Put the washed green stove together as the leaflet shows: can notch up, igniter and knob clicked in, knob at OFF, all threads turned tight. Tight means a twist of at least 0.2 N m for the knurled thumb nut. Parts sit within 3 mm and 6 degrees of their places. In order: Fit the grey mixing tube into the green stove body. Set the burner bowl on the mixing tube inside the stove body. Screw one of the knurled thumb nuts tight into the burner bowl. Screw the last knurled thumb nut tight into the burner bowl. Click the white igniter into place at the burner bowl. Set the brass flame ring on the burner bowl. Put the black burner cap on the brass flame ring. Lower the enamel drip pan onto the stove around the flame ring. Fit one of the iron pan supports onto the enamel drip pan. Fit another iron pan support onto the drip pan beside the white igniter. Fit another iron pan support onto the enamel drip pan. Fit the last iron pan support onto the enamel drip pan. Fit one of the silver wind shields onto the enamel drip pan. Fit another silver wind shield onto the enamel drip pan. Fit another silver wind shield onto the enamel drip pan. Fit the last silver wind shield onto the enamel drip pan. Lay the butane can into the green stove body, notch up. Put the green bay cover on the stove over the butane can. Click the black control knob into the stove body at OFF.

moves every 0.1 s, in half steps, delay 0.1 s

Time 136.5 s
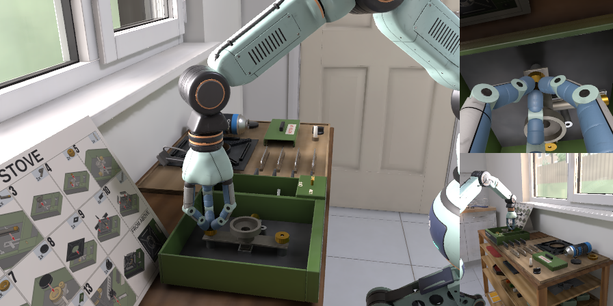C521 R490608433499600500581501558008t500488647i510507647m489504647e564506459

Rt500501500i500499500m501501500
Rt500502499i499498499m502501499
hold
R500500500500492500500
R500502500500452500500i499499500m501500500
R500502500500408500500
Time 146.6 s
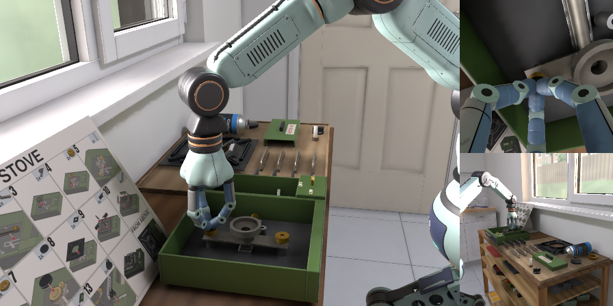C521 R490609434499600499521499402000t500493644i506503644m494504644e564506459

R504508498499620498500t500513493i483490488m517490488
R502508499499620498500
R501508497499620498500t500495502i503502502m496502502
R501508497499622498500t500502499i496498498m504497498
R501508497499620498500t500508496i488493492m512493492
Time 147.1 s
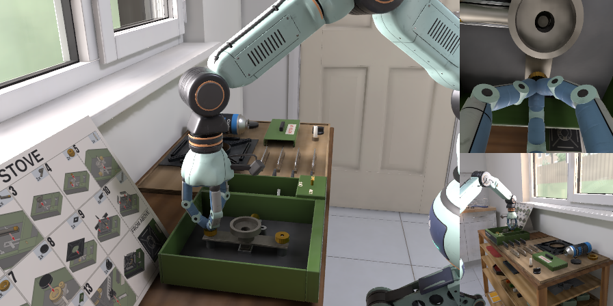C521 R490609434499600499422499438000t500492644i507503645m493504645e564506459

R501508497499620498500t500513493i482490487m518490487
R501508497500620500500t500514492i481490486m518489486
R501508497500620500500t500512493i483490488m517490488
R499508498498620501500i484491489
R499508498498620501500t500511494m516491489
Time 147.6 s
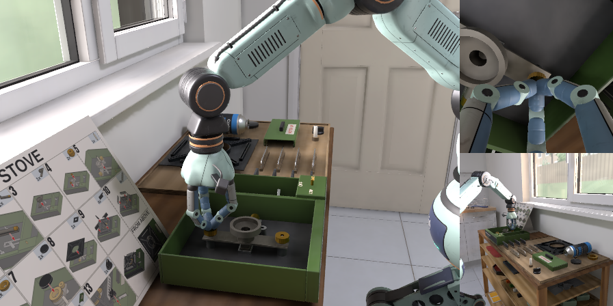C521 R490609434499600499405500532000t500494644i506503644m495503644e564506459

R499508498500620500500
R499508498500620500500t500510494m515491489
R499508498500620500500i485492490m515491490
R500508500498620501500
R500508500498618501500
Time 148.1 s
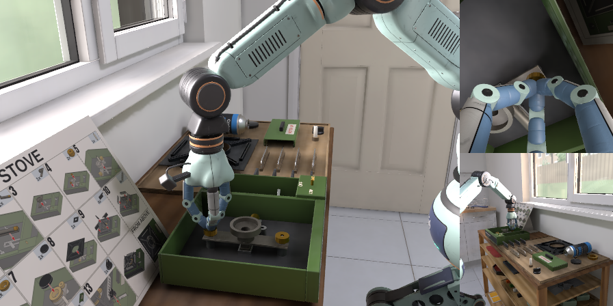C521 R490609433499600500486500599000t500494644i506503644m495504644e564506458

R500508500499620498500
R499508498499620498500
R499508498500612500500
R502500499500570500500
R502492499499526498500
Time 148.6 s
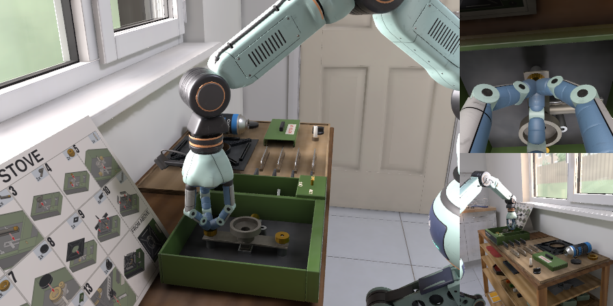C521 R490609433499600500578501563000t500493644i506503644m495503644e564506459

R500490500
R500496500500502500500
R500500500t500510495m514492490
R500500500
R500500500500492500500i486492491
